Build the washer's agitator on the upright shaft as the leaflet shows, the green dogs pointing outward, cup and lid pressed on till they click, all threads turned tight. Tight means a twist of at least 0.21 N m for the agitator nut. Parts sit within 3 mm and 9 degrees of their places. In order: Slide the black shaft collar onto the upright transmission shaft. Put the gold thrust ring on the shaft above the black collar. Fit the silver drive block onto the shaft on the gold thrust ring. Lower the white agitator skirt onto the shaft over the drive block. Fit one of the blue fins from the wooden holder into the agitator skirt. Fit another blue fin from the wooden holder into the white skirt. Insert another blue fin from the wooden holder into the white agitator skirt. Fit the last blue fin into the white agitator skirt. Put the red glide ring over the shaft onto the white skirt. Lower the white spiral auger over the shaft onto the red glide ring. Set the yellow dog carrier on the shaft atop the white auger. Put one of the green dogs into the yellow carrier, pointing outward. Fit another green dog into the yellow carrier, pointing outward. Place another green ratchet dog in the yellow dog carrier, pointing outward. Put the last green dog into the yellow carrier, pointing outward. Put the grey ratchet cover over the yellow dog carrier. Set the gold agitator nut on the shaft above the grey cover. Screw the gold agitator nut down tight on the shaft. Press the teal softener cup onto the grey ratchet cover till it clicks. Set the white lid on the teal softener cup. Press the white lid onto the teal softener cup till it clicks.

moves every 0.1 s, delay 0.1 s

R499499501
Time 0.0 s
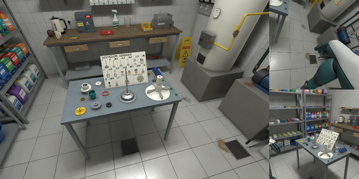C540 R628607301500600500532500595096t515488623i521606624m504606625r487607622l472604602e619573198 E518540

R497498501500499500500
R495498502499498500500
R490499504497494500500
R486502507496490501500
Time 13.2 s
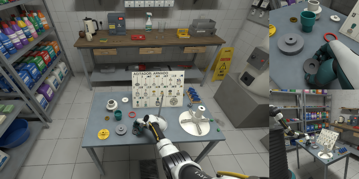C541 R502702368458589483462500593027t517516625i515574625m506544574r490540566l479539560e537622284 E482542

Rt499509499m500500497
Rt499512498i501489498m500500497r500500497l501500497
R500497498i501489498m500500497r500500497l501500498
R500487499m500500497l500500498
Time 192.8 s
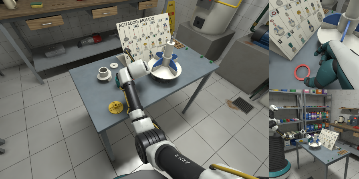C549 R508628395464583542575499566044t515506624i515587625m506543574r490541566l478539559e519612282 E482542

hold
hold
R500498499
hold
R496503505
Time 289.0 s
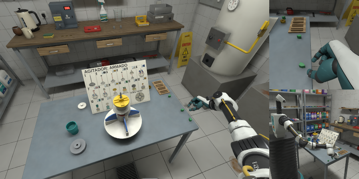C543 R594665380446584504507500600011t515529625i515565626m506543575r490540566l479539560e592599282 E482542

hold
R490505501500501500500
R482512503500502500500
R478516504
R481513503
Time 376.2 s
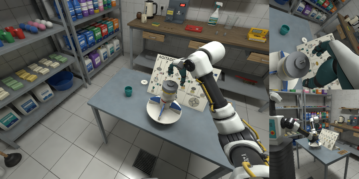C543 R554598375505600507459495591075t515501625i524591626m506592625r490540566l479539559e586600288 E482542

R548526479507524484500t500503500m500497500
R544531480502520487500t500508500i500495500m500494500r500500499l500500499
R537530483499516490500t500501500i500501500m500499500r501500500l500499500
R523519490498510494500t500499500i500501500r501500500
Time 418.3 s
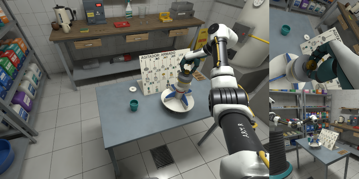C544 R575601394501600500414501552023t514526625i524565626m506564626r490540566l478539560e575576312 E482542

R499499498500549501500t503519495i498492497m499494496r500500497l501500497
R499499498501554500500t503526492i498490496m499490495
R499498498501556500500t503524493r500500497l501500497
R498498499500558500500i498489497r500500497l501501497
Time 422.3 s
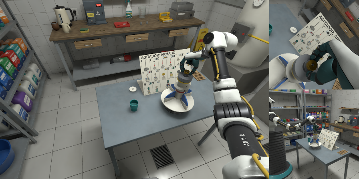C543 R575602394500600499431501572032t515523625i523570626m506571626r490540566l478539560e579584306 E482542

R499497498501467500500
R499497498500477500500
R499498497500488500500
hold
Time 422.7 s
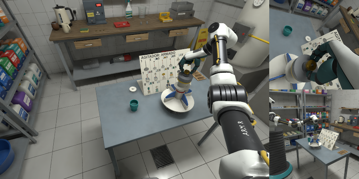C543 R575601394500600500409500541032t515523625i523570626m506571626r490540566l478539560e573572314 E482542

hold
hold
R499498499500503500500t500510500i500494500m500490500
R499497499500508500500t500511500m500489500
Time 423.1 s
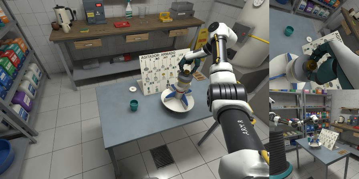C543 R575601394500600500408500540031t515524625i523570626m506570626r490540566l478539560e572571315 E482542

R499497498500519500500t500506500i500494500m500494500
R499498498500530500500t501505498i500497499m500498499
R498499497500541500500t502514496i499493498m500495497r500501498l501500498
R498498497501549500500t504521493i498490497m499491496r500500497
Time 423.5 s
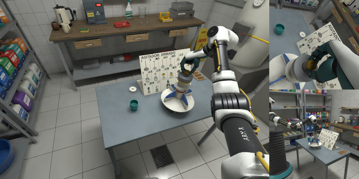C544 R575601394500600499423501564022t513528625i524565626m506563626r490540566l478539560e576578310 E482542

R497498498501554500500t504523492i498489496m499491495r500500497l501500497
R497498498500557500500t505523492i498488496m499490495r500500497
R497497499500558500500m500490496r500500497l501500497
R497497500500559500500t507523493r500500497
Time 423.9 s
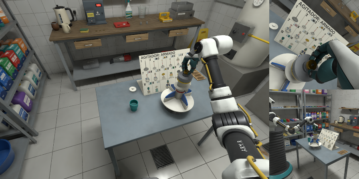C543 R575602394500600499482501598019t512529624i523565625m505562625r490540562l479539557e579591301 E482542

R497497500500560500500r500500497l500500498
R497497500500559500500i499489497r500501497l500500498
R497497500500558499500
R497497501500559499500r500501498l500501498
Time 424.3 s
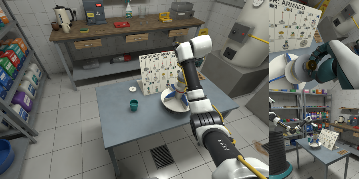C543 R575602394499600500556501583019t512529624i524564625m506562625r490540559l479539554e563597306 E482542

R497497501500558499500
R497497502499558499500
R497497502499551499500t509524492r499501499l500501499
R497497502500542499500
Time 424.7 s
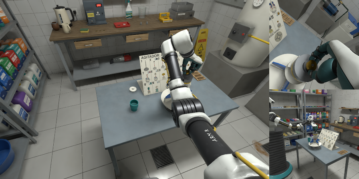C543 R576602394499600500597501523019t511529624i524564625m506562625r490541557l479540552e546589315 E482542

R498497501500534500500
R498497502500530500500t511524492r500502499l500501499
R498497502500522500500
hold
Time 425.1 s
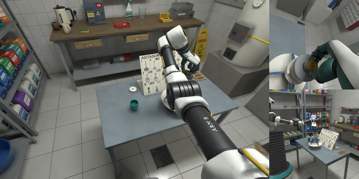C543 R576602394500600500598500478019t511529624i524564625m506563625r490543556l478542551e540573322 E482542

hold
hold
R498497502500497500500t508516496i499492498m500493497
R498497501500493500500t502504499i500498499m500498499
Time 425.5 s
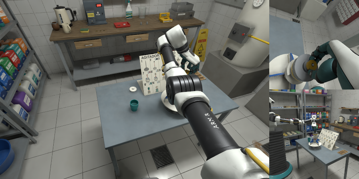C543 R576602394500600500596500473019t512529624i524564625m506563625r490543556l478542551e540568323 E482542

R498497501500482500500t500498500i500501500m500501500
R499497501500472501500t500496500i500503500m500503500
R498498500500462501500t501494500i500506500m500506500r500499501l500500501
R498497498500455500500t502495500m500506499r500498504l500498504
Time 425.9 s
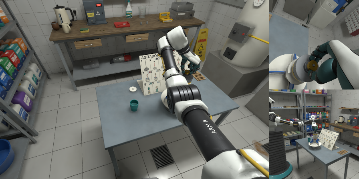C543 R575602395500600500600500497026t511526624i524567626m506567626r490543556l478542551e541577320 E482542

R498497497500449500500t503498500i500502500r500499503l501497504
R499496497500446500500m500501500r500498506l501499503
R500497497500443500500r500499504
R500498498501442500500t501501500r500500504l500500502
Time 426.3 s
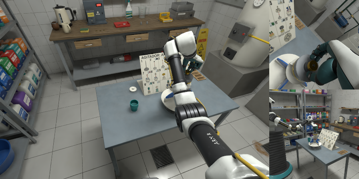C543 R575602394500600499580501560033t514523624i524570626m506572625r490541561l478540555e550593311 E482542

R500498498501442500500r500500502
R499497499500442500500r500500502l500500502
R499497499500442500500r500500502
R499497499500442501500r500500502l501500502
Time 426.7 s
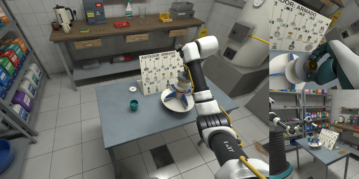C543 R575602394501600499517501599032t515523624i524570626m506571626r490541564l478540557e568597303 E482542

R500497498500443501500
R500496499500445502500
R500497499500447502500l500499501
R500497500500454501500
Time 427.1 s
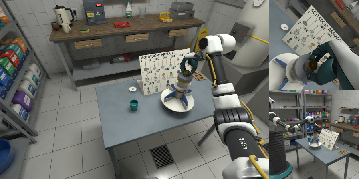C543 R575602394501600499453501588032t515523624i524570626m506571626r490541566l479540559e580588303 E482542

R499498499501460500500
R499497499501465500500
R499497498500477500500
R498497497500489500500
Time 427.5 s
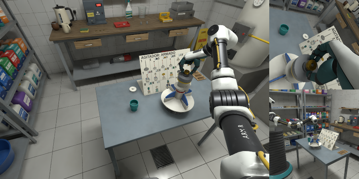C543 R575602394500600500411500546032t515523624i524570626m506571626r490541566l478539559e574576312 E482542

R499498497
hold
hold
hold
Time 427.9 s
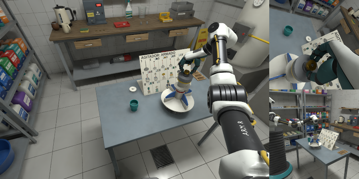C543 R575601394500600500409500542032t515523624i524570626m506571626r490541566l478539559e572572315 E482542

R498499498500503500500t500511500i500489500m501488500
R499499498500508500500t500505499i499497499m500497499
R499499498500519500500t501512497i499495498m500495497r500500497l501501498
R499499498500531500500t502519494i498494497m499496496
R498498498500542500500t503520494i499492497m500494497r500500497l501501497
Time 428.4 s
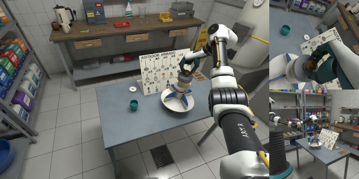C543 R575602394500600500414501551024t514526624i524566625m506566625r490541565l479539559e574576312 E482542

R497498498501549500500i499490498m500493498r500500497
R497498498501554500500r500500497l500500498
R497498499501557500500t504519495m500492498r500500497l500500498
R497498499500558501500t505519494r500500497l500500498
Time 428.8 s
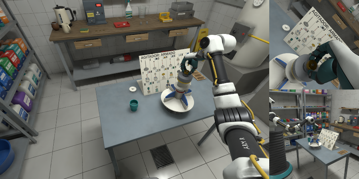C543 R575602394501600500458500591022t513528624i524565625m506565624r490541561l479540556e580589302 E482542

R498498500500558500500
R498498500500559500500r500501497l500501498
R498498500500559500500
R497498500499559500500
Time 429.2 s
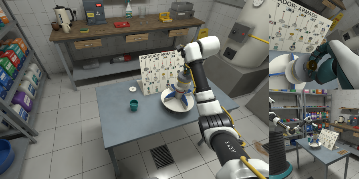C543 R575602394500600500523500597021t513528624i524564625m506565624r490541559l479540554e567597304 E482542

R498498500499559499500t506520494r499501499l500501498
R497498500499558499500
R497498500499557499500
R498498500499549500500
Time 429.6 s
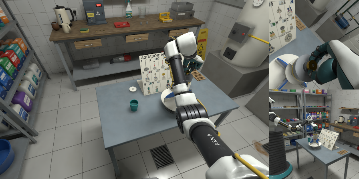C543 R575602394500600501589500546021t513528624i524564625m506565625r490542557l478542551e549592312 E482542

R498498500499541500500
R498498500499534500500t507519494m499491496r500501499
R498498500500530500500
R498498499500520500500
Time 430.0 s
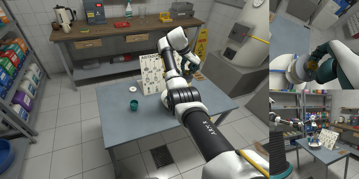C543 R575602395500600500600500491021t513529624i524564625m506566625r490542556l478542551e541577320 E482542

hold
R498498499499502500500
hold
hold
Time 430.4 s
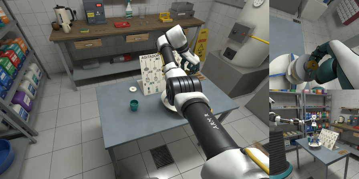C543 R575602394500600500596500473020t515529624i524564625m505566624r490543556l478542551e539569323 E482542

hold
R498498499500497500500t503510497i499495498m500494498
R498498499500492500500t500501500i500499500m500499500
R498498499500482501500t500498500i500502500m500502500
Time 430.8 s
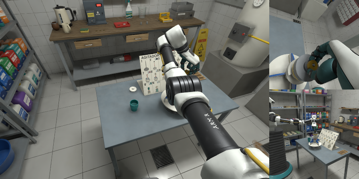C543 R575602395501600500597500474021t515529624i524564625m505566624r490543556l478542551e539569323 E482542

R498498499499471501500t500496500i500504500m500504500
R498498498499461500500
R499497497500454500500m500501500
R500497497500449500500i500502500m501499500r500499502l500499502
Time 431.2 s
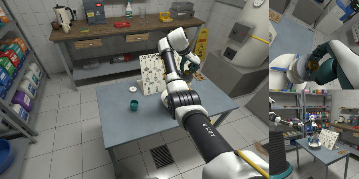C544 R575602394500600500599500514029t515525624i524568625m505570625r490543556l478542551e542582317 E482542

R500497497500442500500t500499500m501499500r500499504l500499503
R500497498500437500500t500499501m501500501r501497505l501498506
R500497498501435500500t500499501i499501501r500499506l501499503
R499497499501436500500i499501500r500500504
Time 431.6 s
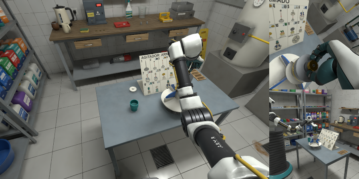C543 R575602394500600499562501578030t514524624i524569625m506570625r490540560l478540555e555596308 E482542

R499498499500436500500r500500504l500500502
R499497499500437501500r500500502
R499497498500440501500r500500502
R500497499500442502500r500500501l500500502
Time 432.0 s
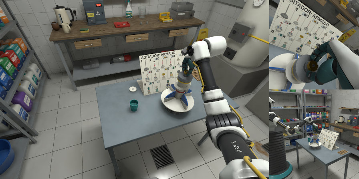C543 R575602394501600499484501599031t515524625i523570625m506570626r490540565l478540557e575594302 E482542

R500497499500447501500
R500496500500453501500m500501500
R500497499501458501500
R499497499501465501500l501499501
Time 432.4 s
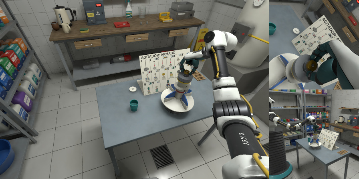C543 R575602394501600499426501567032t515524625i523570625m506570626r490540566l478540559e578583307 E482542

R499498498500479500500
R498497497500491500500
hold
hold
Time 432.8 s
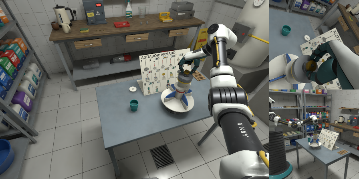C544 R575602394500600500411500546032t515524625i523570625m506571626r490540566l479539560e573574313 E482542

R500499498500504499500t500504500i500498501m500496500
R500499499500509499500t500506500i500489501m500489500
R500499499500520499500i500489500m500492500
R499497498500532500500t500500499i500492499m500494499
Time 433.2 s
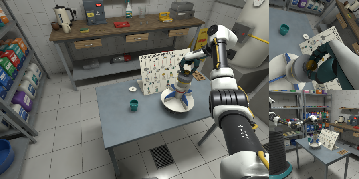C543 R575602394501600500415501552023t515526625i524565626m506564626r490540566l479539560e574576312 E482542

R499498497500543500500t501507498i499496498m500499498
R499498497501549500500t503516496i499493497m500495497r500500498l500500498
R499498498501554500500t504524493i498490496m500492496r500500497l501500497
R498498499501559500500t504523493i498488496m500490496
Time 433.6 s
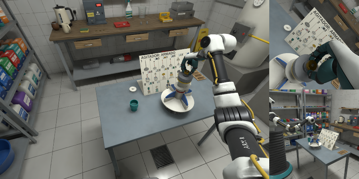C543 R575602394501600500455501590021t513527624i524564626m506563625r490540565l479539559e580587303 E482542

R497498499500562501500i498487496r500500497l501501497
R497497500500564500500t505522493m499490496r500500497
R497497500500564500500l500500498
R497498500500566500500t506522493r500500497l500500498
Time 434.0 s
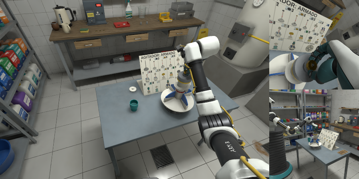C543 R575602394500600500534500594020t513528624i525563626m506562625r490540561l479540555e569596303 E482542

R497498500500565500500
R497497500499562499500t507523493r500501497l500501498
R497497501499558499500
R497497501499548499500
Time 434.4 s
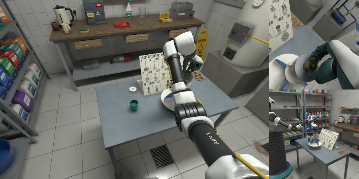C543 R575602394500600500592501538020t513528624i524563626m506562625r491541558l479540553e549592312 E482542

R497497501500538500500r499501499l500501499
R498497501500531500500
R498497501500529500500
R498497501500524500500t509523493r500501499l500501499
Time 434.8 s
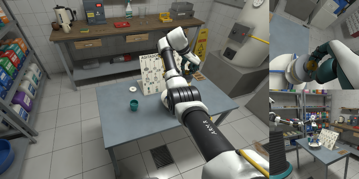C543 R576602394500600500599500489020t512528624i524563626m506563625r490542557l478541552e541578320 E482542

hold
R498497501500504501500
hold
hold
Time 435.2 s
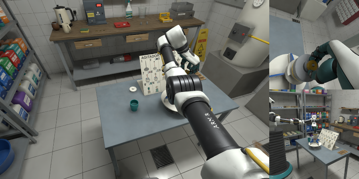C543 R576602394500600500596500472020t512528624i524563626m506563625r490542556l478542551e539568323 E482542

R498497501500497500500t508517495i498490497m500492497
R498497501500492500500t503506499i499497499m500497499
R498497501500482501500t500499500i500501500m500501500
R498497500500472501500t500497500i500503500m500503500
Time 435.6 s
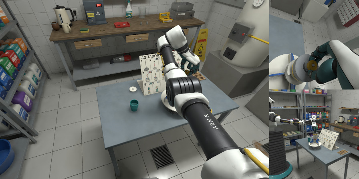C543 R576602395500600500598499478021t512527624i524564626m505564625r490542556l478542551e540570323 E482542

R498498499500462501500t500495500i500505500m500504500
R498498498500454500500t502495500i500506500m500505499r500500503l501498502
R499498497500448500500t502498500m501504499r500499504l500499503
R499497497500443500500t502500500m501502500r500500505l501498505
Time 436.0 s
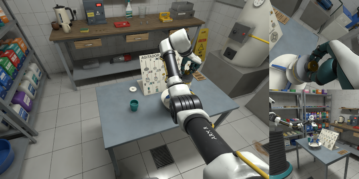C544 R575602394500600500596500528032t513522624i524570626m505570625r490542558l478541552e544586315 E482542

R500497497500438500500r500500504l500499503
R499497498500435500500t501501500r500500504l501498503
R499498499500435500500i499499500r500500502l501499503
R499497499500435501500r500500502
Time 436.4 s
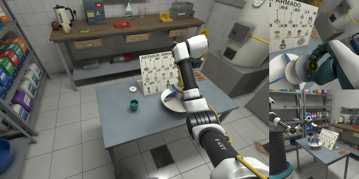C543 R575602394501600499546500589033t514523624i524571626m506571625r490542563l479539557e560597306 E482542

R499497499500436501500l500500502
R499497498500439501500r500499501
R499497499500442501500r500499501
R500497499500446502500
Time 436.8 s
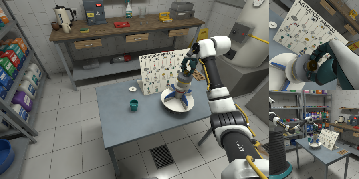C543 R575602394502600499466502594032t515523624i523570626m506571625r490541565l479539559e578592302 E482542

R500497499500450502500r500499501
R500497499501456501500
R498497498501472501500
hold
